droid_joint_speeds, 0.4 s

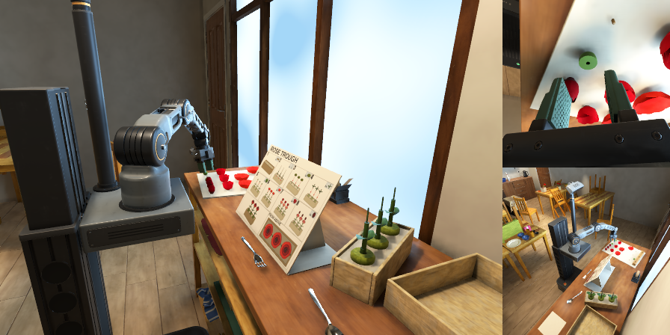R joints -64 71 47 -11 68 125, 352 526 75, 11 -17 -98, 83 55 -1, 43. Torso joints 577. Base. Camera 59 -864 500, 34 89 -28, 93 -36 0

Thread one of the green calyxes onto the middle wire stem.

[0.01, 0.16, -0.17, 0.00, 0.00, -0.01, 0.55, 0.000, 0.000, 0.000, 0.000]
